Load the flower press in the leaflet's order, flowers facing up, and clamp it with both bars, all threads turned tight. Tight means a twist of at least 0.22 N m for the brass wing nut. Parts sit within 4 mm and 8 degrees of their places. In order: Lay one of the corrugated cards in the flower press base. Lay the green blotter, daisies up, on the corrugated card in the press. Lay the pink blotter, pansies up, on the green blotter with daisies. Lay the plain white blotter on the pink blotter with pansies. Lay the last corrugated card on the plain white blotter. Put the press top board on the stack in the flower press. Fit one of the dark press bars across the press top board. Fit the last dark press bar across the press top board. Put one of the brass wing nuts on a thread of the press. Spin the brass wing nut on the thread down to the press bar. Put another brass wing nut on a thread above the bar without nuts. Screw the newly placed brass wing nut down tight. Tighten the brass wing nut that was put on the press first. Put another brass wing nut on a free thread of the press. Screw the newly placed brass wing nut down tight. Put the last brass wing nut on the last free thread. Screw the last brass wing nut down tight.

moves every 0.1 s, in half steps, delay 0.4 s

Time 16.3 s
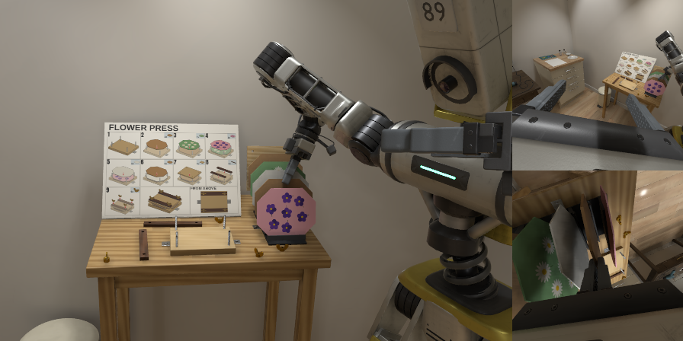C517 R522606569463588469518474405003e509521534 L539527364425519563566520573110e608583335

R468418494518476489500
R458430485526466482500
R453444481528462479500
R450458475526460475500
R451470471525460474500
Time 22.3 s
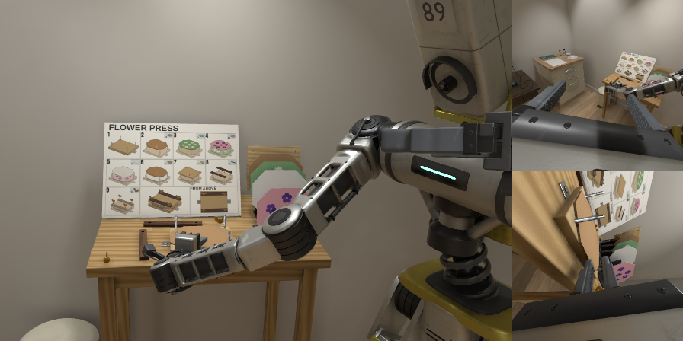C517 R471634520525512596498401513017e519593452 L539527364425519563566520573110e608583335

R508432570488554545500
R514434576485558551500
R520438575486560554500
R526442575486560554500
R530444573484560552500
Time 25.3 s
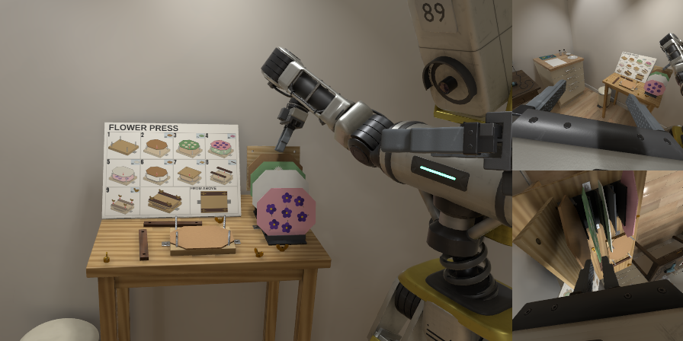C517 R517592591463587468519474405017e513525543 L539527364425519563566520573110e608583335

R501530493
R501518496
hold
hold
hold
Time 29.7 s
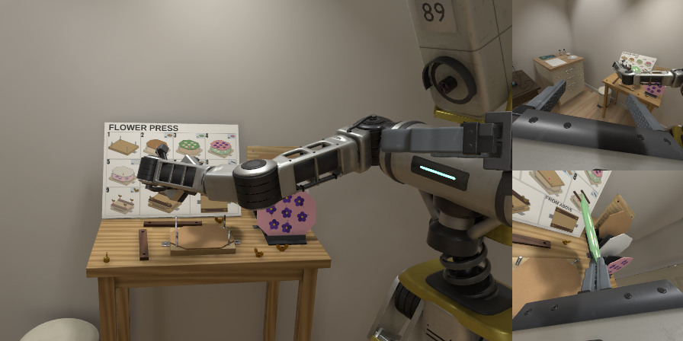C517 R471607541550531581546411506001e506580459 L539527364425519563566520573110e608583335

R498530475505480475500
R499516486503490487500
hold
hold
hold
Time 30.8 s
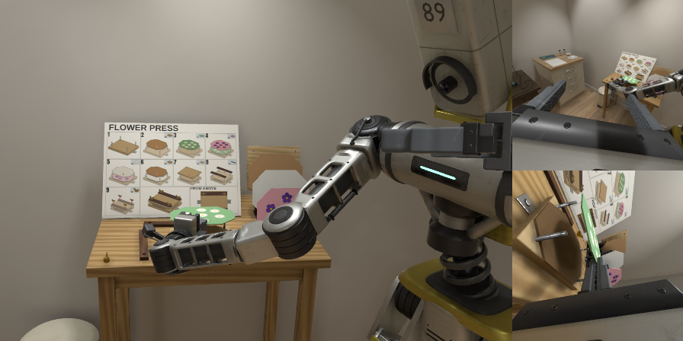C517 R469623528525505597499400505001e518593453 L539527364425519563566520573110e608583335

R502524501
R500524500497500500500
R500522500493500499500
R500520500489500498500
R500518500491500498500
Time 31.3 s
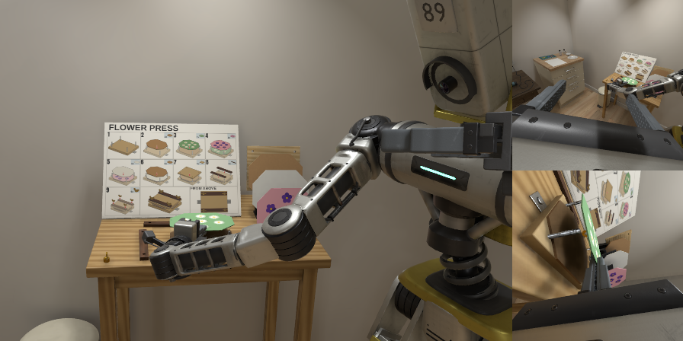C517 R469629528524506597499400506001e518595455 L539527364425519563566520573110e608583335

R500514500494500498500
R500510500
R500504500499500502500
R500500500
hold
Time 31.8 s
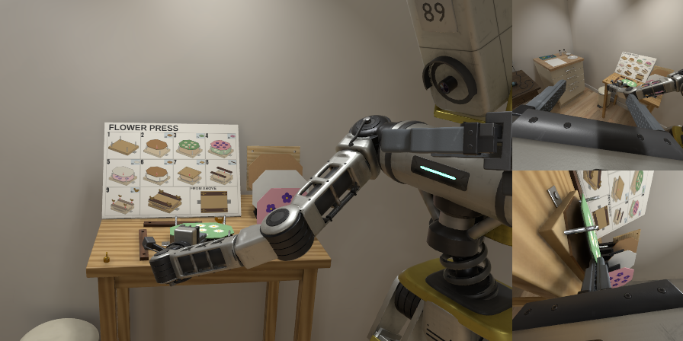C517 R469634528525512596497401513001e517595456 L539527364425519563566520573110e608583335

hold
hold
R500500500500500500512
hold
hold
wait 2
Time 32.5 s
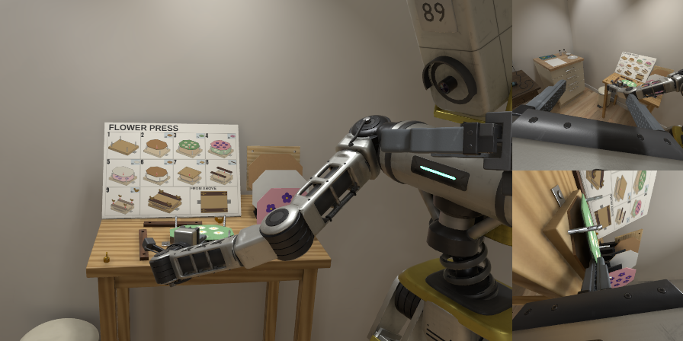C517 R469635528524513596498401514001e517595456 L539527364425519563566520573110e608583335

hold
R502500489
R505500475
R506500468
R506496468500500500504
R506482468
R508464472499504502500
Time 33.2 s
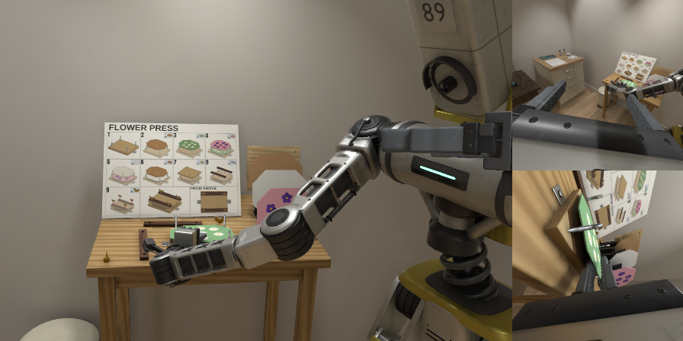C517 R470635525524513596498401514013e518595455 L539527364425519563566520573110e608583335

R508446499495520512500
R511438528489538525500
R518440550484554534500e438438526
R525448553482562540500
R532454554479566543500
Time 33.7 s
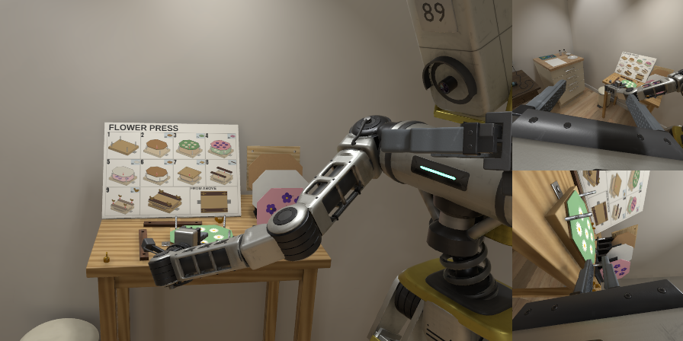C517 R471628519529515594502401515017e519590450 L539527364425519563566520573110e608583335

R538460551479566543500
R543464548481566544500
R545468546483566544500
R546470545483568544500
R547470543485568542500
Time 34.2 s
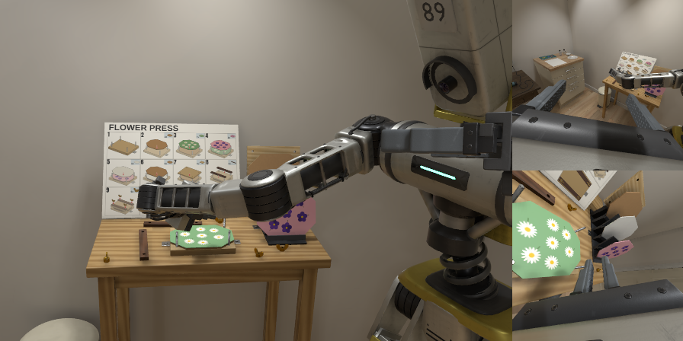C517 R479614533563546562546413518017e503573460 L539527364425519563566520573110e608583335

R549472542488568542500e472426566
R550474540488568542500e480428567
R551476539489570541500
R551478539489570541500
R552482534489570538500
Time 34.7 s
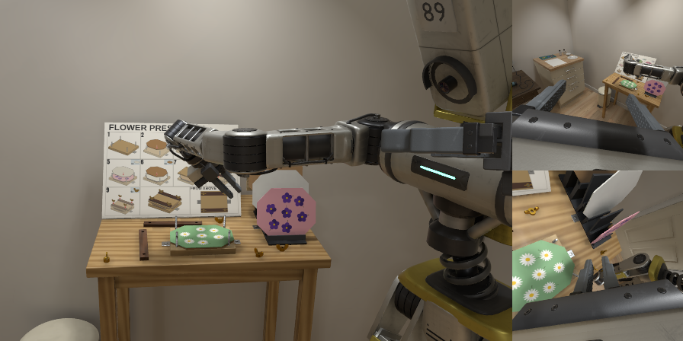C517 R491606544561579512579441487017e494555475 L539527364425519563566520573110e608583335

R554484533489572538500
R555488531490572536500
R553492530490568533500
R547494525489562528500
R543496521492556525500
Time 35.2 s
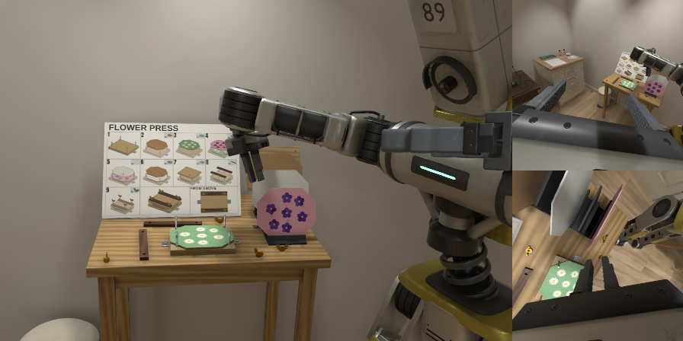C517 R505601554522594474572466439017e492540497 L539527364425519563566520573110e608583335

R540500518492550522500e526462565
R537502516493546520500e532458561
R529504512494538516500
R522502508495528512500
R512502505498516506500
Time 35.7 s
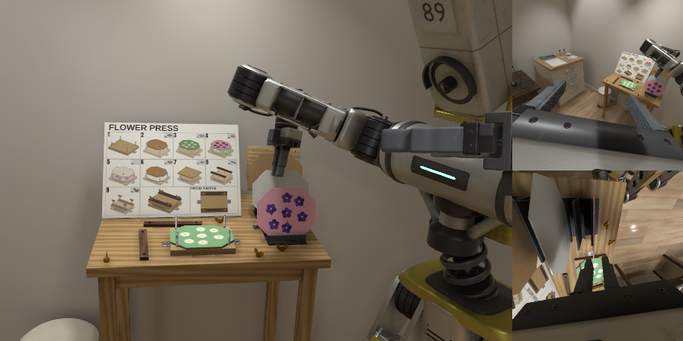C517 R518599560479591466536475410017e497531517 L539527364425519563566520573110e608583335

hold
hold
hold
hold
R501514496
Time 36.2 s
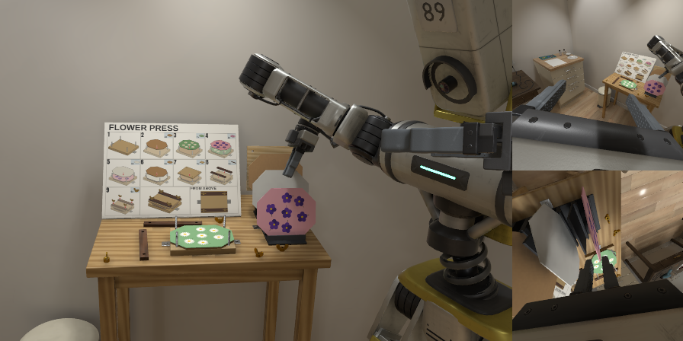C517 R523600562463588469518474405017e501528526 L539527364425519563566520573110e608583335

R504530493
R505538491
R503536490
R502534491
R501530493
R501518496
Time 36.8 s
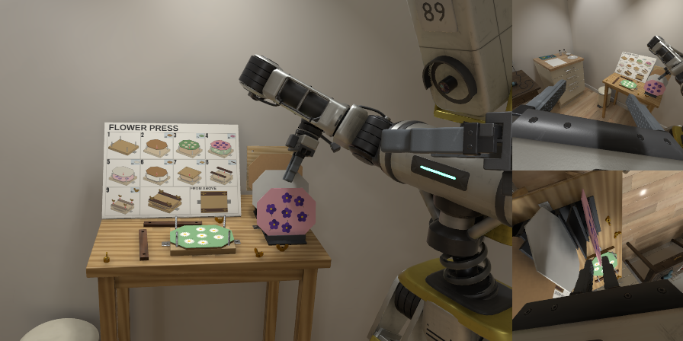C517 R523605561463588469518474405017e501529527 L539527364425519563566520573110e608583335

hold
hold
hold
R500500500500498500492
hold
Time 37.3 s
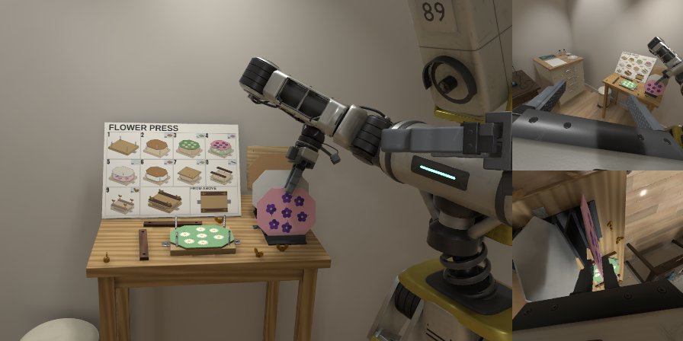C517 R524611559463588469518474405017e501530528 L539527364425519563566520573110e608583335

hold
R500498500500500500497
hold
R500500500499500502497
hold
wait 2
